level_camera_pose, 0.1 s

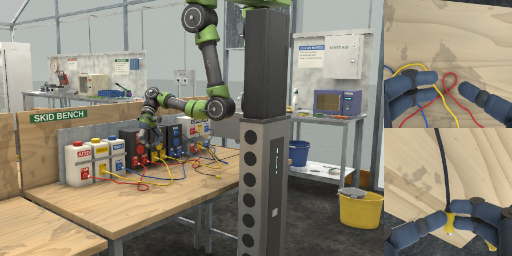R 418 469 2121, 6 97 22, -16 -21 96, 3, tips 0 -9 126, 12 11 130, -12 12 130. L -178 343 1596, 19 97 -17, -66 0 -75, 24, tips 0 21 130, 12 -20 130, -12 -20 130. Base. Camera 546, 0 16 99, 100 0 0
R605617780506597522484479596003t500500500i500500500m500500500 L456586649519597483434500425024t500500500i500500500m500500500 B500500500

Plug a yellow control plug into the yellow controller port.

R607617779505597522482479596000t500512493i500488493m500487493 L455586649519597483434500425024m500500501
